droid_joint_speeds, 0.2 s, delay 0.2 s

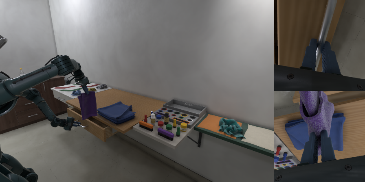R joints 114 22 -111 87 -83 72 -118, 558 -87 1088, 31 0 -95, -1 100 0, 8. L joints 60 20 -123 74 -15 -59 -141, 562 134 734, 88 0 -47, -47 1 -88, 12. Torso joints 438. Base. Camera 33 -1056 1403, 72 64 -29, 66 -75 -1

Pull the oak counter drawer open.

[0.00, 0.00, 0.00, 0.00, 0.00, 0.00, 0.00, 0.96, -0.05, 0.09, -0.04, 0.29, -0.08, -0.25, 0.00, 1.00, 0.000, 0.000, 0.000, 0.00]
